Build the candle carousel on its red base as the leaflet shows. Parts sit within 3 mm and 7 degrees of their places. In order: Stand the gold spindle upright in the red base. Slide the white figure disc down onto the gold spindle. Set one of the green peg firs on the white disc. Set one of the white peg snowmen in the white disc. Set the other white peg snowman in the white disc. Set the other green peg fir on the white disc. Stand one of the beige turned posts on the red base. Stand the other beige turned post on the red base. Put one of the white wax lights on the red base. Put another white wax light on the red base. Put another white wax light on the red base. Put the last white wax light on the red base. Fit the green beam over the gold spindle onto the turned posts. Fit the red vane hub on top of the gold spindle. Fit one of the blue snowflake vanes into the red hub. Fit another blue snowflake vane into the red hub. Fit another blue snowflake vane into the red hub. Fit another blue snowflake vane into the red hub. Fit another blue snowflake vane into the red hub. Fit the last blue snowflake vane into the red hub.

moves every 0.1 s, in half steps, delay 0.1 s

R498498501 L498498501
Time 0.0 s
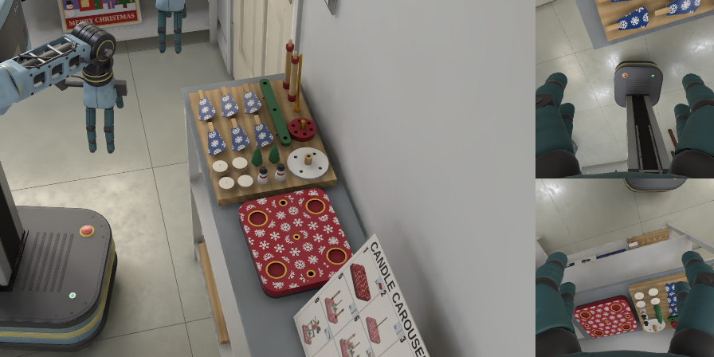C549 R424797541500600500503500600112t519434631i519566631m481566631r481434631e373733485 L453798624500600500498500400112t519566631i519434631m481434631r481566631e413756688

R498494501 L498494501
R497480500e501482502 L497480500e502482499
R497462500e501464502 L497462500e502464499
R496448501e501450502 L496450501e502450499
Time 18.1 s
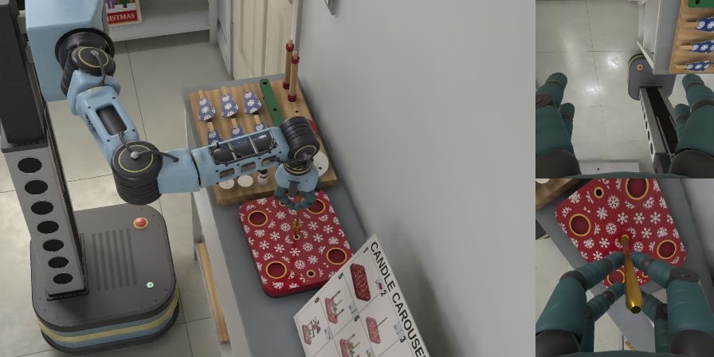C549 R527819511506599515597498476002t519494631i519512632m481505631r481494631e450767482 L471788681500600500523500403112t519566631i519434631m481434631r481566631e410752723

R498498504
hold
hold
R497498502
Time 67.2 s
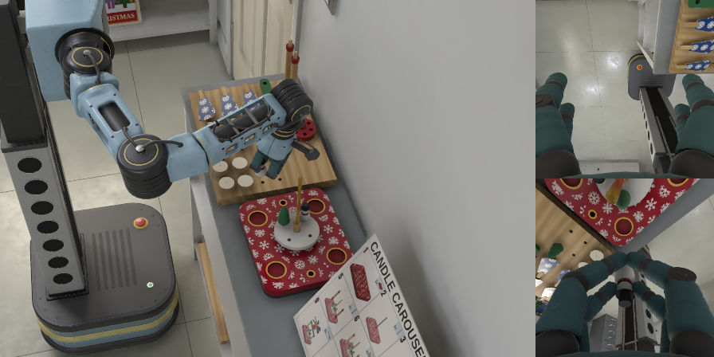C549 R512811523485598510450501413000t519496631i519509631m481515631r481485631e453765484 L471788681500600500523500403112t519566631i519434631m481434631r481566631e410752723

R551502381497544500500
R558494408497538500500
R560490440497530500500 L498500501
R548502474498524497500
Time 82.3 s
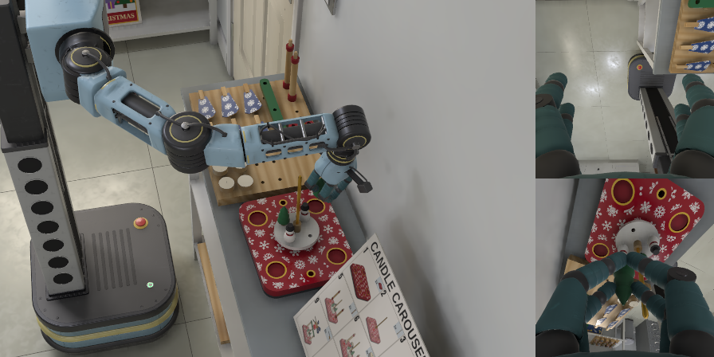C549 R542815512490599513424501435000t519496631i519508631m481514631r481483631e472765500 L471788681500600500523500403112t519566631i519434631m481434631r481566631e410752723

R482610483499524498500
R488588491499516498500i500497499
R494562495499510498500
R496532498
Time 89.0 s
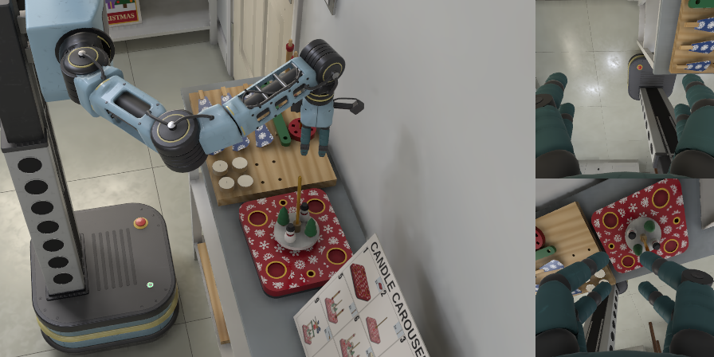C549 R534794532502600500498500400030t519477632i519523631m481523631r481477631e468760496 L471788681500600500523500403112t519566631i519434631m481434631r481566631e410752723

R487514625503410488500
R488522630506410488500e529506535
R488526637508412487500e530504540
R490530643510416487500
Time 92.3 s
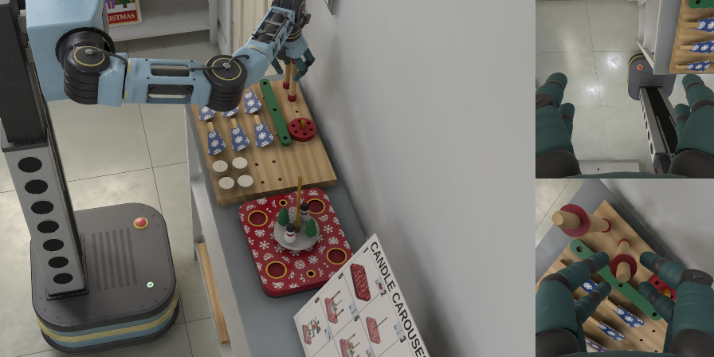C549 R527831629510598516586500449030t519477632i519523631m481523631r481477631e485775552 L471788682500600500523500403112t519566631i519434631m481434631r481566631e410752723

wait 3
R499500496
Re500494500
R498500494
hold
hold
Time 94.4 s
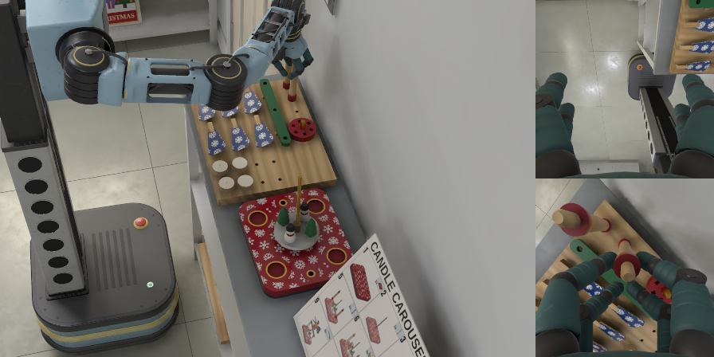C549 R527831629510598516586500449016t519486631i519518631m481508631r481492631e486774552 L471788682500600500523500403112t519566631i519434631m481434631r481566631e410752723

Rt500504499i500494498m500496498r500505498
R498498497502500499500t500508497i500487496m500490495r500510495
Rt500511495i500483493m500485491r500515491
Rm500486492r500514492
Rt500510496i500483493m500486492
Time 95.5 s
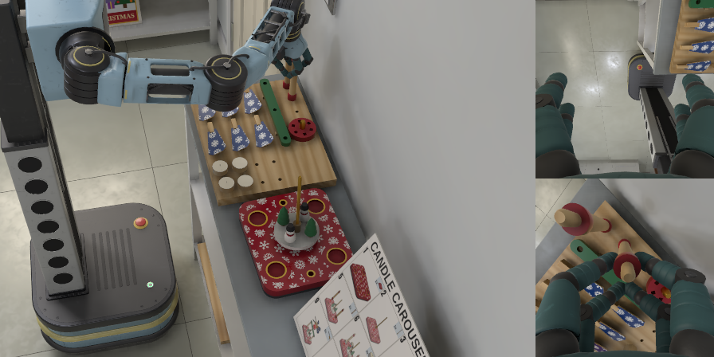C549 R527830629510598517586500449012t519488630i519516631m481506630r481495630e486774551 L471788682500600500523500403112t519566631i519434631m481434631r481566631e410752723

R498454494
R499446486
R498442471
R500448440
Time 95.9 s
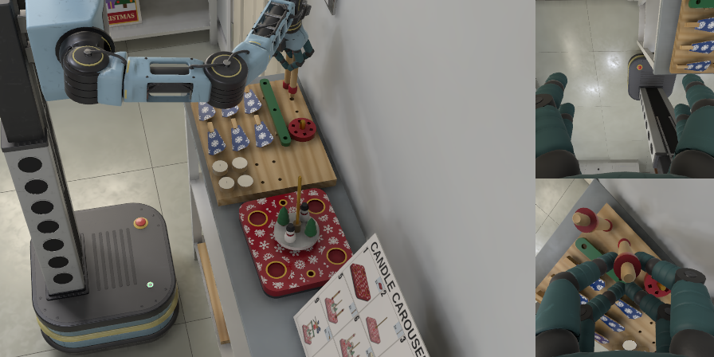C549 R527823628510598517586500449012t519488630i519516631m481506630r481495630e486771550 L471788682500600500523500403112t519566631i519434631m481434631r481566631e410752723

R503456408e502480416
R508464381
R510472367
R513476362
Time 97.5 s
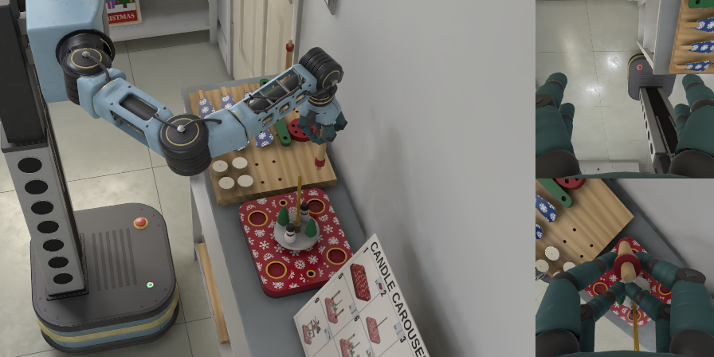C549 R540806545510598517587500450012t519488630i519516631m481506630r481495630e470766499 L471788681500600500523500403112t519566631i519434631m481434631r481566631e410753723

R506492362499498498500
R498496361497498500500
R491500362
R483506365
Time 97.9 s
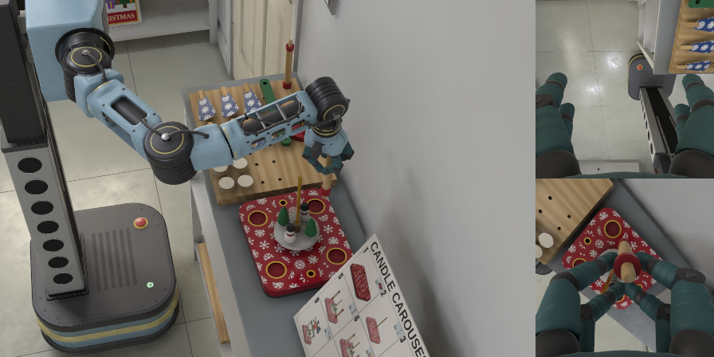C549 R542805522510598517587499451012t519488630i519516631m481506630r481495630e464764492 L471788681500600500523500403112t519566631i519434631m481434631r481566631e410752723

R477514367
R471528372498498497500
R467542380
R468558401
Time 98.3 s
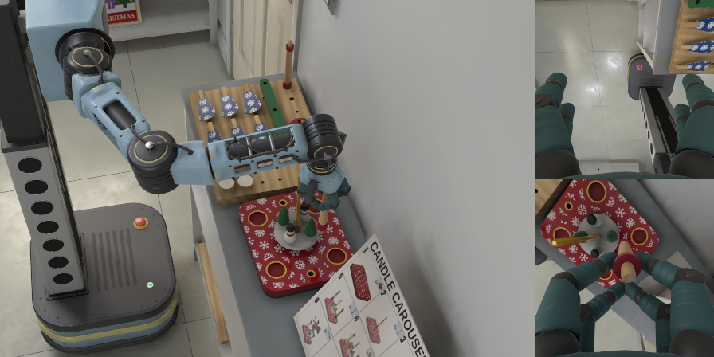C549 R539808500511598516588498452012t519488630i519516631m481506630r481495630e458765487 L471788681500600500523500403112t519566631i519434631m481434631r481566631e410752723

R473570425
R481566454
R489554476
R494532492498500501500
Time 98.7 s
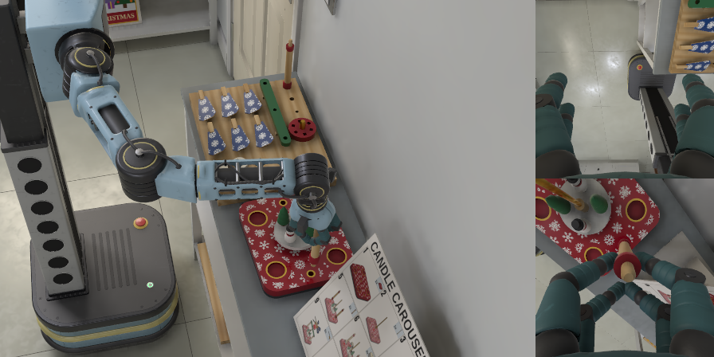C549 R535819488511598516588498452012t519488630i519516631m481506630r481495630e452766484 L471788681500600500523500403112t519566631i519434631m481434631r481566631e410752723

hold
R496504501
hold
hold
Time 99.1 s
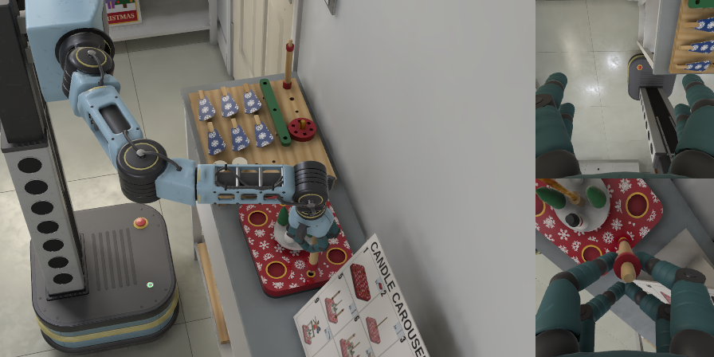C549 R534822487511598515588498452012t519488630i519516631m481506630r481495630e452767484 L471788681500600500523500403112t519566631i519434631m481434631r481566631e410752723

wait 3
R498496504
R498496507
hold
hold
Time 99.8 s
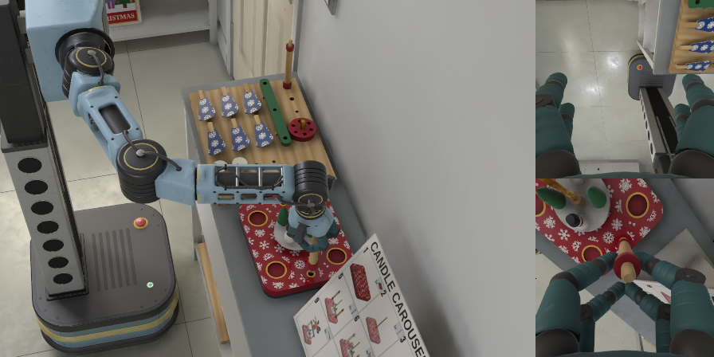C549 R534822487511598515588498452012t519488630i519516631m481506630r481495630e452767484 L471788681500600500523500403112t519566631i519434631m481434631r481566631e410752723

hold
hold
R497500500
R496504501502500499500
R496508501
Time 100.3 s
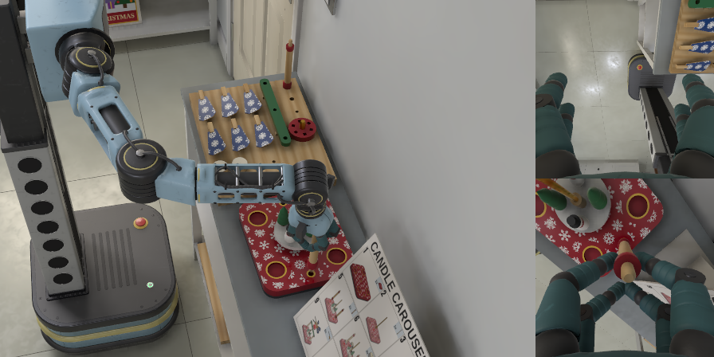C549 R534822487511598515588498452012t519488630i519516631m481506630r481495630e452767483 L471788681500600500523500403112t519566631i519434631m481434631r481566631e410752723

R496512501
R496512501
R497512500
R498512501
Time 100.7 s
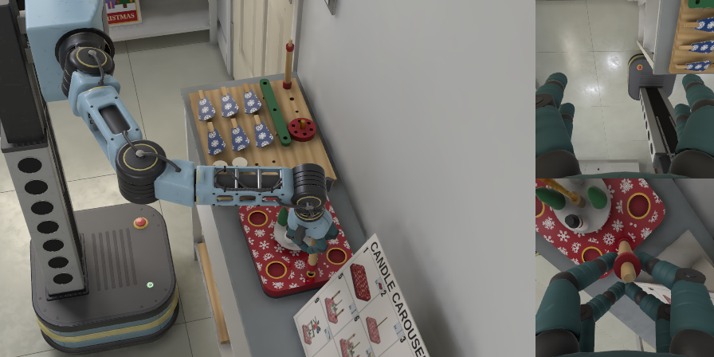C549 R534824487511598516588498452012t519488630i519516631m481506630r481495630e451768483 L471788681500600500523500403112t519566631i519434631m481434631r481566631e410752723

R498512501
R497512502
R497512502
R497512502
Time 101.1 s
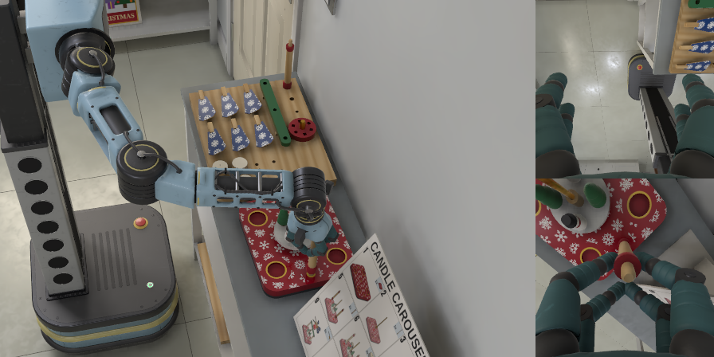C549 R534827487511598516588498452012t519488630i519516631m481506630r481495630e451768483 L471788681500600500523500403112t519566631i519434631m481434631r481566631e410752723

R498512501
R498512501
R498512501
R497510500
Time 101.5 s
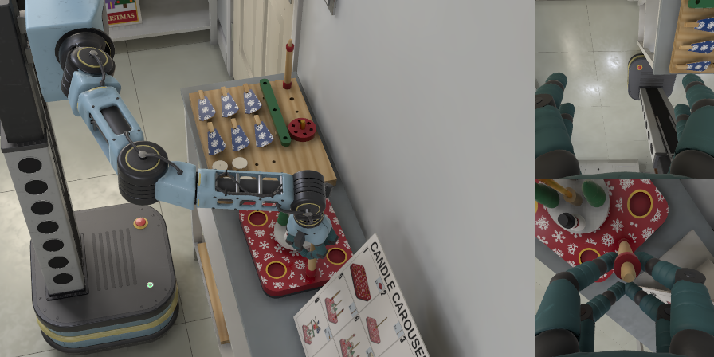C549 R534829487511598516588498452012t519488630i519516631m481506630r481495630e452769483 L471788681500600500523500403112t519566631i519434631m481434631r481566631e410752723

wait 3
Rt500505498i500490496m500492496r500508496
Rt500501500i500499500m500499500r500501500
Rt500498500i500502500m500502500r500498500
Rt500496500i500504500m500504500r500496500
Rt500491500i500509500m500513500r500487500
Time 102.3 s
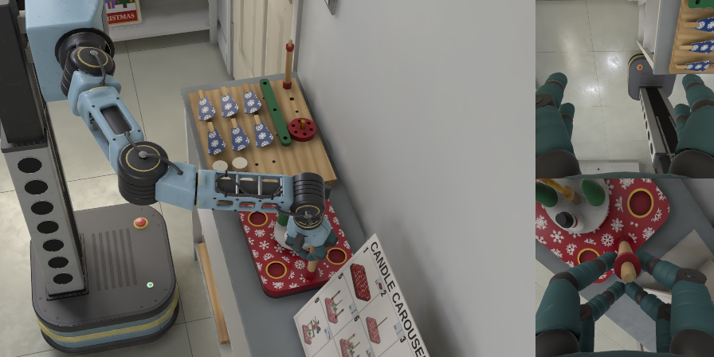C549 R534830487511598516588498452015t519486631i519517631m481507631r481493631e452769484 L471788681500600500523500403112t519566631i519434631m481434631r481566631e410752723

Rt500489500i500510500m500514500r500486500
Rt500494500i500504500r500488500
Ri500499500m500506500r500493500
R497496502m500503500
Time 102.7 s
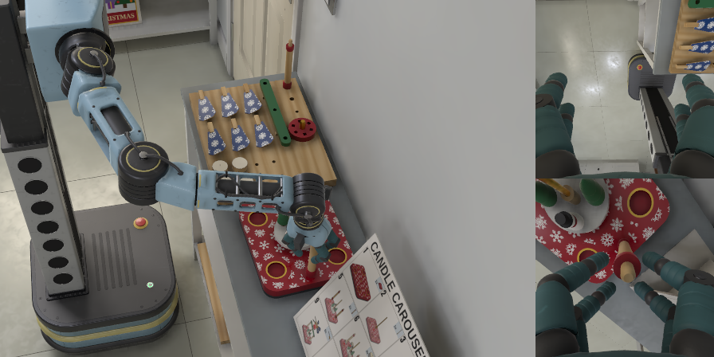C549 R534830487511598516588498452033t519476631i519526631m481520631r481480631e452769484 L471788681500600500523500403112t519566631i519434631m481434631r481566631e410752723

hold
R497490502
R498480501
R498456501
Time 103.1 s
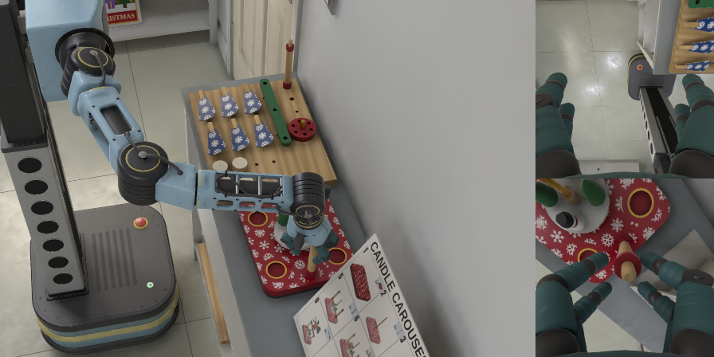C549 R534830487511598516588498452031t519476631i519523631m481522631r481477631e452769483 L471788681500600500523500403112t519566631i519434631m481434631r481566631e410752723

R498424501
R500404510499496498500
R505400524497490500500e518478507
R514410552494480502500e536482518
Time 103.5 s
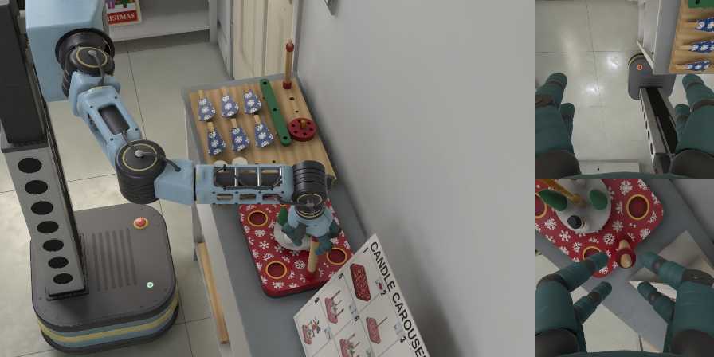C549 R534820488511598516588497453031t519476631i519523631m481523631r481477631e451767483 L471788681500600500523500403112t519566631i519434631m481434631r481566631e410752723

R525426589492470503500e554486532
R530444623489458506500e565492543
R528460647486448505500e570492552
R521474660484438505500e570494560
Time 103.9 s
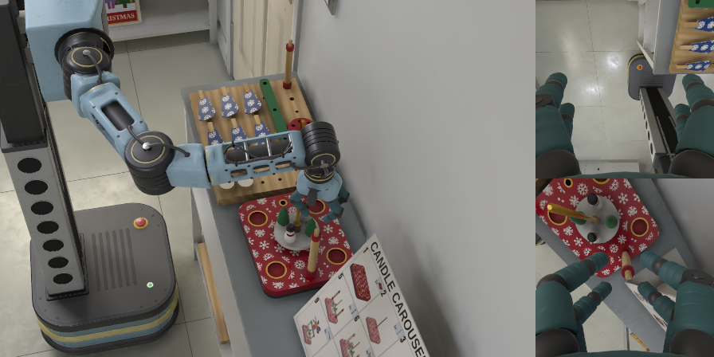C549 R538807500508599514594497467031t519476631i519523631m481523631r481477631e458764487 L471788681500600500523500403112t519566631i519434631m481434631r481566631e410752723

R510486666482430503500e566496560
R501494667481424502500e562494566 Le502500499
R495498669482420499500
R491500670481416494500
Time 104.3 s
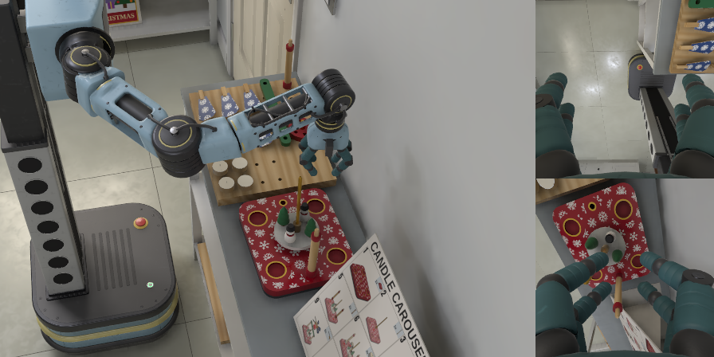C549 R541804527502600505600498505031t519476631i519523631m481523631r481477631e469763497 L471788681500600500523500403112t519566631i519434631m481434631r481566631e410752723

R485504669480414493500
R481506670480412490500
R478508670482412489500e545496586
R476510671485412486500e540494590
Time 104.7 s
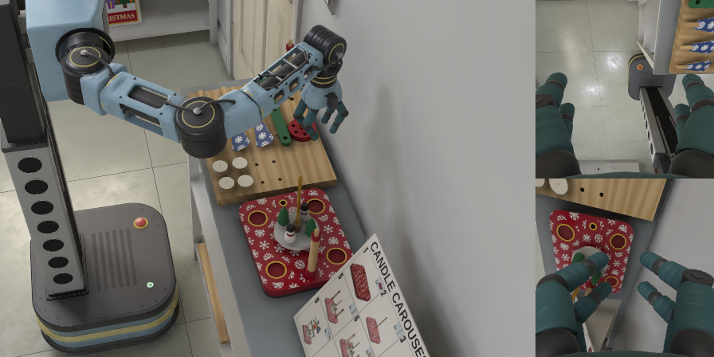C549 R539805555505600494585499552031t519476631i519523631m481523631r481477631e478763510 L471788681500600500523500403112t519566631i519434631m481434631r481566631e410752723

R474512671486412485500e536492593
R472512672490414483500
R471512670491416482500
R471514670493420480500
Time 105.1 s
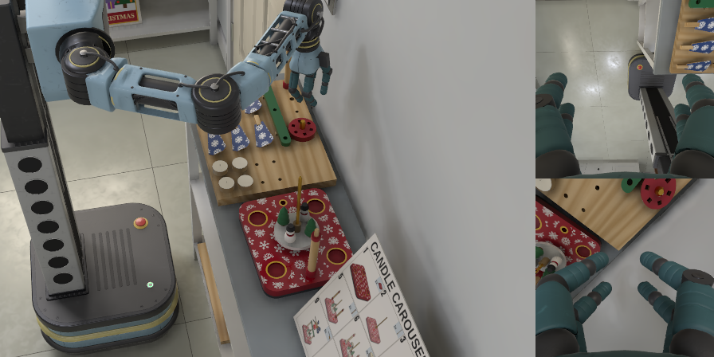C549 R536807584517598490549500587031t519476631i519523631m481523631r481477631e484762525 L471788682500600500523500403112t519566631i519434631m481434631r481566631e410752723

R472516669496424481500
R475516669500430483500e506504611
R480516669501438484500e496500614
R483518663502446486500
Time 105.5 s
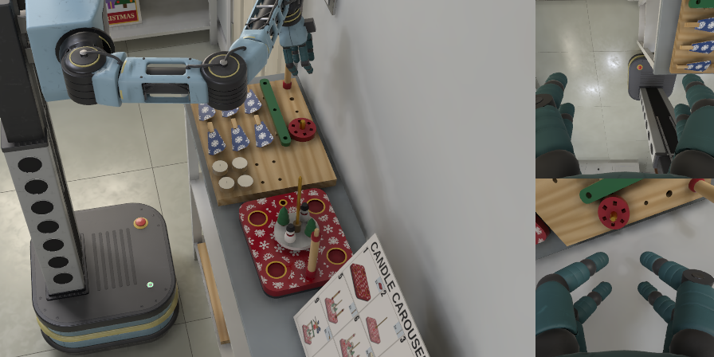C549 R532809612530595497506501600031t519476631i519523631m481523631r481477631e487763543 L471788682500600500523500403112t519566631i519434631m481434631r481566631e410752723

R489518651503456488500
R495514626504468492500
R499512591
R501508554
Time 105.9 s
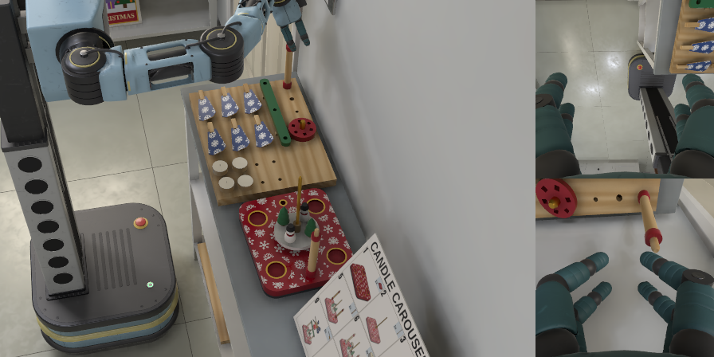C549 R530812639536593506478502598031t519476631i519523631m481523631r481477631e484763563 L471788682500600500523500403112t519566631i519434631m481434631r481566631e410752723

R501504524
hold
hold
hold
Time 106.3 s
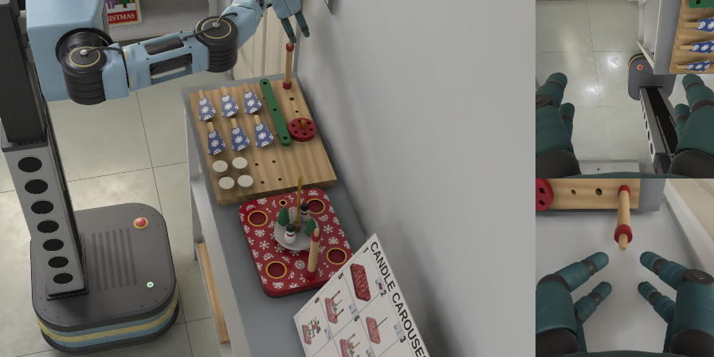C549 R530813646536593508475501597031t519476631i519523631m481523631r481477631e481764570 L471788682500600500523500403112t519566631i519434631m481434631r481566631e410752723

hold
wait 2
R500500493
hold
hold
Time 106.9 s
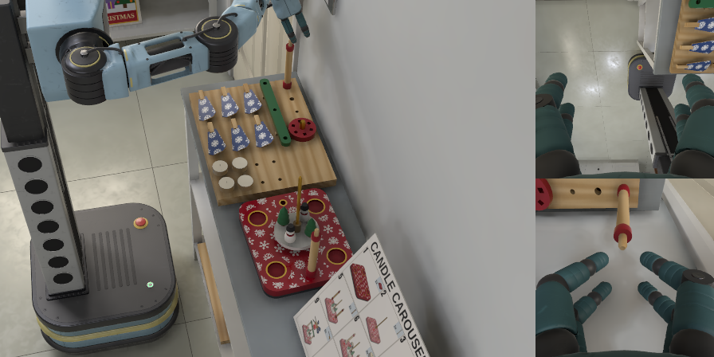C549 R530814646536593509476500597031t519476631i519523631m481523631r481477631e481764570 L471788682500600500523500403112t519566631i519434631m481434631r481566631e410752723

hold
R496498495
hold
hold
R498514497
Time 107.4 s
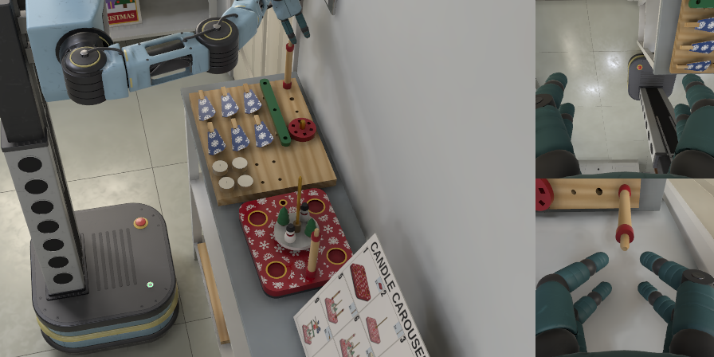C549 R530814646536593509476500597031t519476631i519523631m481523631r481477631e482764569 L471788682500600500523500403112t519566631i519434631m481434631r481566631e410752723

R496530498502500499500
R496556498
R496572495
R496568495
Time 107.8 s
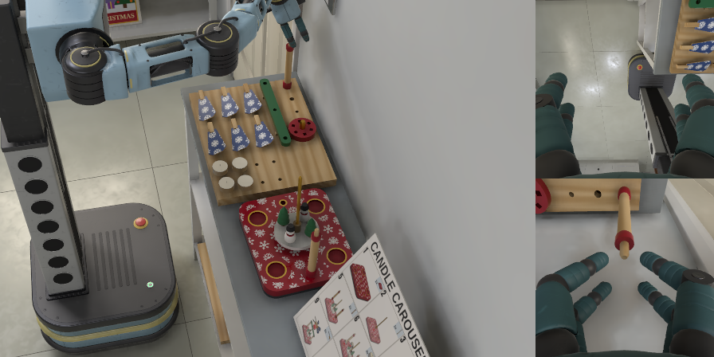C549 R530818646537593509476500597031t519476631i519523631m481523631r481477631e482767569 L471788682500600500523500403112t519566631i519434631m481434631r481566631e410752723

R498552497
R498528497
R498514497
hold
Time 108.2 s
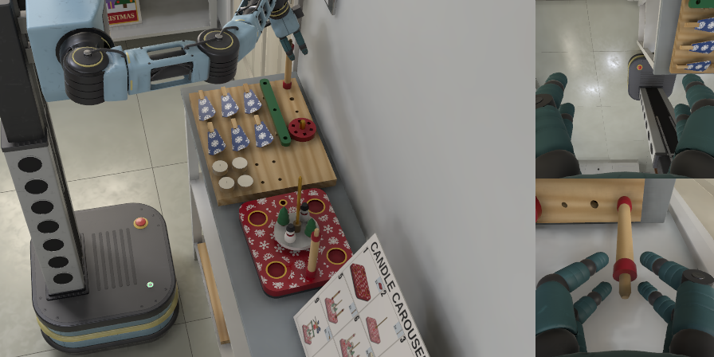C549 R530828646537593509476500597031t519476631i519523631m481523631r481477631e481772569 L471788682500600500523500403112t519566631i519434631m481434631r481566631e410752723

hold
hold
R499498498500498500500t500504500i500495500m500496500r500504500
hold
Rt500504500i500495500m500496500r500504500
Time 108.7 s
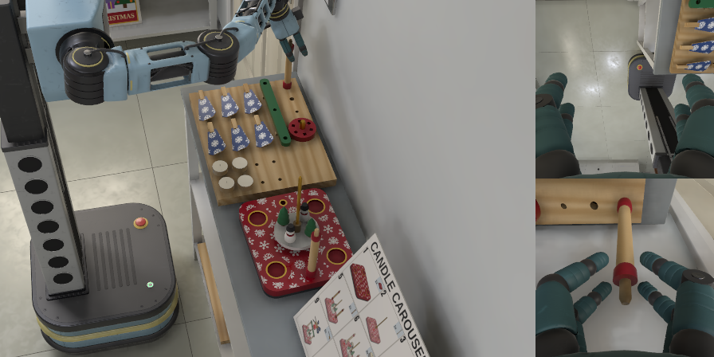C549 R530829646537593509475500597029t519477631i519522631m481522631r481478631e481772569 L471788682500600500523500403112t519566631i519434631m481434631r481566631e410752723

Rt500504500i500495500m500496500r500504500
Rt500504500i500495500m500496500r500504500
Rt500504500i500495500m500496500r500504500
Rt500504500i500495500m500496500r500504500
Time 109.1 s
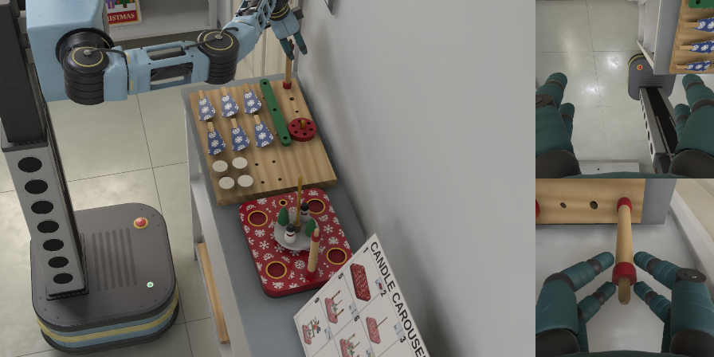C549 R530828646537593509475500597017t519483631i519516631m481517631r481483631e481772569 L471788682500600500523500403112t519566631i519434631m481434631r481566631e410752723

Rt500499500i500500499m500496500r500504500
Ri500500499m500496500r500504500
Rm500496500r500504500
Rm500496500r500504500
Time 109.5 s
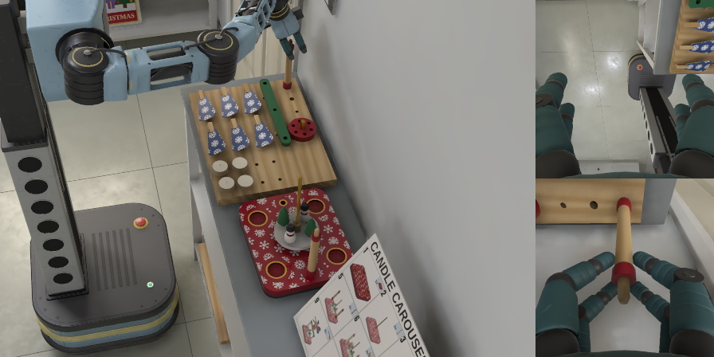C549 R530828646537593509475500597017t519483631i519516631m481512631r481487631e481772569 L471788682500600500523500403112t519566631i519434631m481434631r481566631e410752723

Rm500496500r500504500
Rm500496500r500504500
Rm500496500r500504500
Rm500499500r500501500
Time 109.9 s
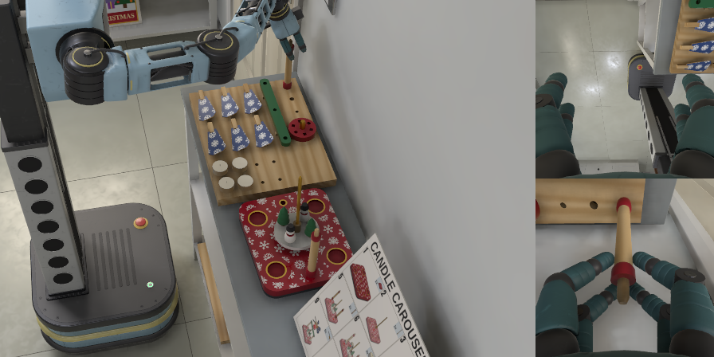C549 R530828646537593509475500597017t519482631i519515631m481508631r481492631e481772569 L471788682500600500523500403112t519566631i519434631m481434631r481566631e410752723

Rt500505499i500493498m500494497r500506497
Rt500509497i500487495m500489494r500512494
Rt500511496i500484493m500485492r500515492
Ri500485494
Ri500485494
R498492497
R498482497
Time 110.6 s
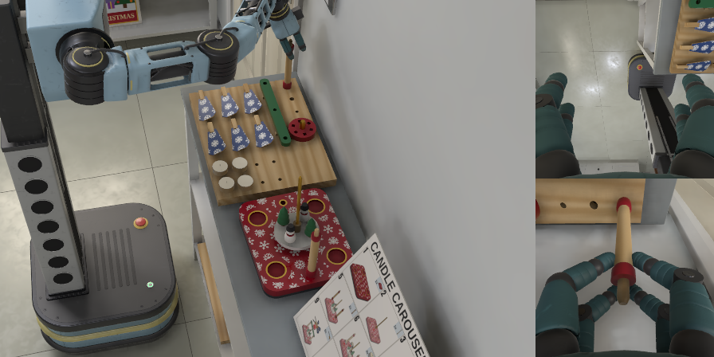C549 R530828646537593509475500597013t519484630i519513630m481505630r481494630e481772569 L471788682500600500523500403112t519566631i519434631m481434631r481566631e410752723

R498468497e501478502
R499458498
R498448491
R498440481500502500500
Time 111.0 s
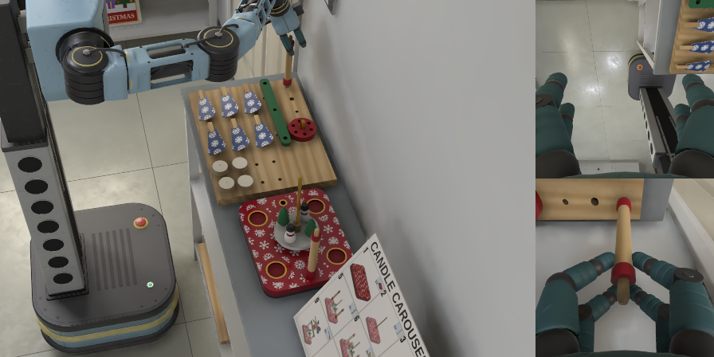C549 R530824646537593510475500597013t519484630i519513630m481505630r481494630e482769569 L471788682500600500523500403112t519566631i519434631m481434631r481566631e410752723

R497440457
R496446425500504500500
R493460395500506500500
R492474373
